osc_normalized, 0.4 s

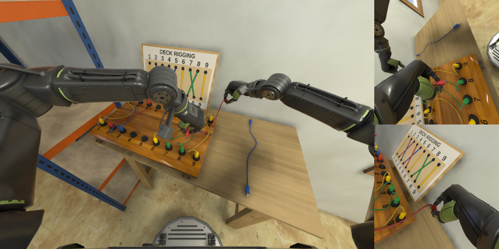R 609 -194 171, 27 23 -94, 91 27 33, 3, tips 13 35 124, 16 60 126, 6 45 63, -10 43 56, -22 42 51. L 410 -3 170, 29 23 -93, -4 97 23, 3, tips 16 -34 124, 16 -60 125, 7 -45 63, -10 -43 55, -22 -42 51. Base. Head 0 46. Camera 106 -1 521, 69 0 -72, 0 -100 0

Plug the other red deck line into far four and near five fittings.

[-0.011, -0.002, 0.006, 0.000, 0.000, 0.000, 1.00, 0.006, 0.006, -0.002, 0.000, 0.000, 0.000, 0.000, 0.000, 0.000, 0.000, 0.000, 0.000, 0.000, 0.000, 0.000, -0.011, -0.003, 0.004, 0.000, 0.000, 0.000, 1.00, 0.000, 0.000, 0.000, 0.000, 0.000, 0.000, 0.000, 0.000, 0.000, 0.000, 0.000, 0.000, 0.000, 0.000, 0.000, -0.102, -0.108, 0.231, 0.000, 0.000]
